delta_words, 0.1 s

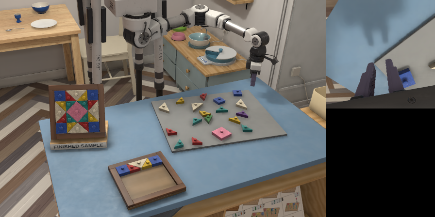R 449 872 1588, 0 100 0, -22 0 -98, 20. Base. Camera 936, 1 54 84, 100 -1 0

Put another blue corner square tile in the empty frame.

R right 0 tipaway 0 B502477500
